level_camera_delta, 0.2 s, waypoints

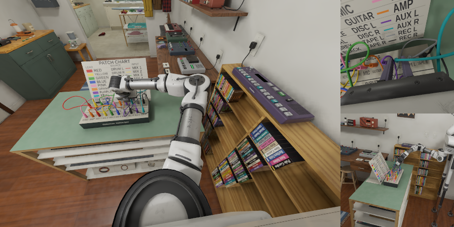R -256 493 563, -6 85 52, 99 -1 13, 22. Base. Camera 1358, 0 75 66, 100 0 0

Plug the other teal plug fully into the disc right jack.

R500485495477500497500 B500500500
